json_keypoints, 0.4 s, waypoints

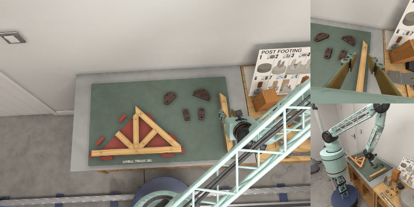R 499 -367 128, 59 0 -81, -1 -100 0, 47. Base. Camera 138 -14 1408, 33 1 -94, -7 -100 -4
{"arm": {"points": [429.1, -366.7, 225.6, 499.8, -333.4, 128.5, 499.2, -400.7, 128.3]}, "base": [0.0, 0.0, 0.000]}

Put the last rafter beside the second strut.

{"arm": {"points": [429.7, -365.6, 225.5, 500.4, -332.8, 128.3, 499.7, -400.1, 128.3]}, "base": [0.3, -5.3, 0.000]}
